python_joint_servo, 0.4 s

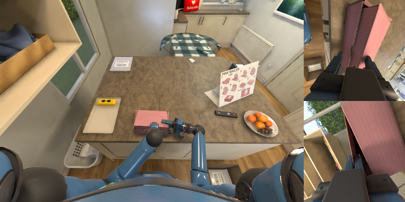R joints 13 -8 102 81 -84 18, 451 -77 1017, 33 93 -15, -27 -5 -96, 9. L joints -49 -4 126 -24 -98 129, 399 -14 1018, 55 -1 -84, 84 -1 55, 70. Torso joints 766. Base. Head 0 52. Camera 106 0 1686, 62 0 -78, 0 -100 0
right.servo_j([0.230, -0.143, 1.780, 1.414, -1.466, 0.322])
right.gripper.move(0.009)
left.servo_j([-0.855, -0.065, 2.202, -0.421, -1.712, 2.259])
left.gripper.move(0.070)
torso.move(0.766)
base.move(0.000, 0.000, 0.000)
head.move(0.001, 0.900)

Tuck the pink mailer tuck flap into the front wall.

right.servo_j([0.226, -0.143, 1.780, 1.414, -1.465, 0.322])
right.gripper.move(0.026)
